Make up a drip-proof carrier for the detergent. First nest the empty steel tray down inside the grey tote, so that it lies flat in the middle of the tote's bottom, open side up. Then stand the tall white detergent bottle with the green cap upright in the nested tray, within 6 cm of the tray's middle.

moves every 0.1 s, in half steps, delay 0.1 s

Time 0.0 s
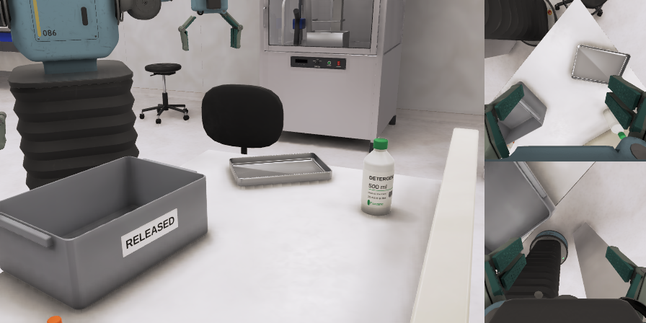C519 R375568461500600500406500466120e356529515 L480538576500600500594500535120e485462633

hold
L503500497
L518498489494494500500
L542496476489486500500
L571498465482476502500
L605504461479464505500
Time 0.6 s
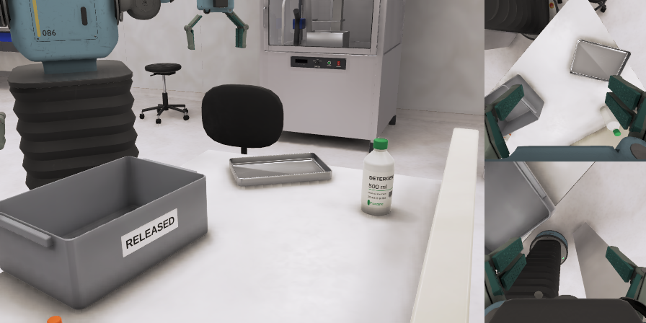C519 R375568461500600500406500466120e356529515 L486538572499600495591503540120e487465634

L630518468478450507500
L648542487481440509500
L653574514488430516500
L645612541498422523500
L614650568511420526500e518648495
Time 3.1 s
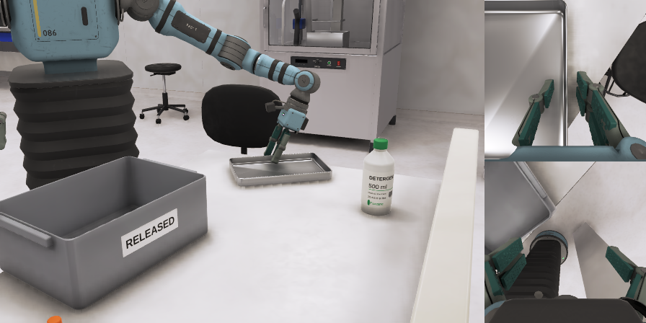C519 R376568461500600500406500466120e356529515 L523618599460591493483500599037e494547627

hold
L500500500
L500500500500500500464
hold
hold
hold
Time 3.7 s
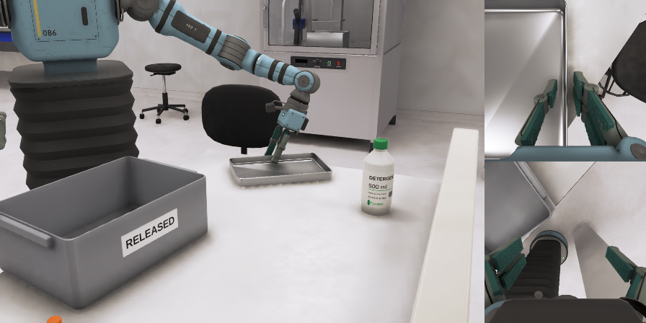C519 R376568461500600500406500466120e356529515 L523618599460591493483500599018e494547627

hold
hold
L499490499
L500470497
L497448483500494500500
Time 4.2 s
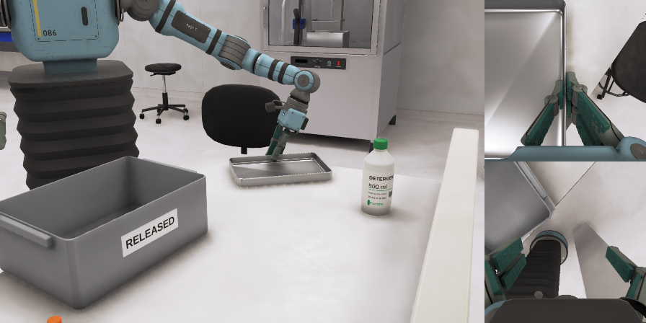C519 R376568461500600500406500466120e356529515 L523617599460592493483500598003e494547627

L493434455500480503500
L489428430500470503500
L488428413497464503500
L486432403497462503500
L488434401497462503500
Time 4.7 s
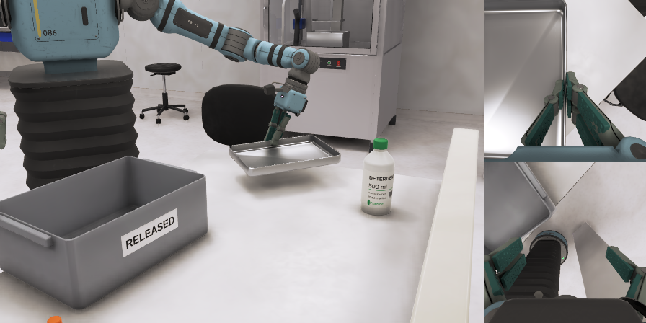C519 R376568462500600500406500466120e356529515 L521600584463592487461497592003e496541630

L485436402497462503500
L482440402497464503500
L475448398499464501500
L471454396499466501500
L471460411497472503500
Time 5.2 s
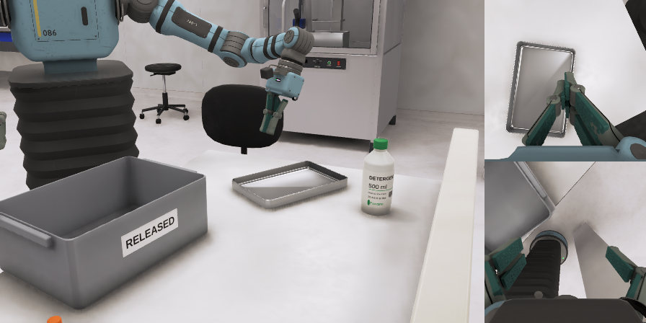C519 R376568462500600500406500466120e356529515 L516584556469592476432496573000e496544614

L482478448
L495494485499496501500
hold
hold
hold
